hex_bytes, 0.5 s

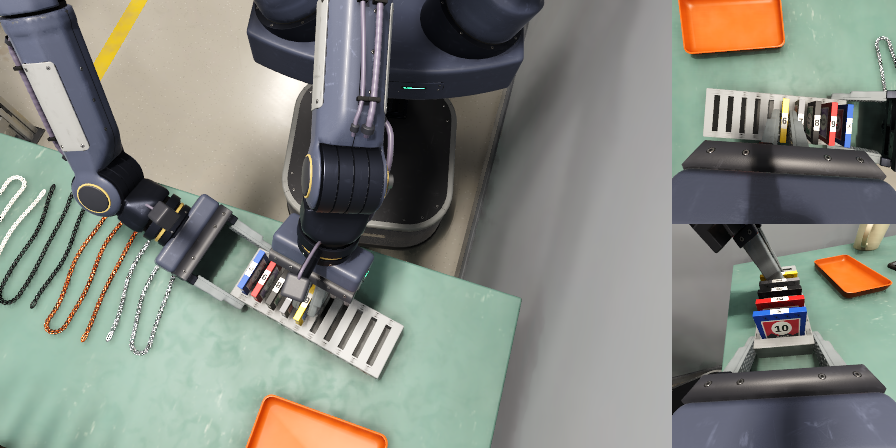R -125 682 167, 78 45 -44, -49 0 -87, 77. L -43 642 121, -21 90 -37, -87 0 48, 12. Camera 1501, -1 94 34, 100 1 0

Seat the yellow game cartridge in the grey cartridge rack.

8008008008008008001E2800800800800800800E43
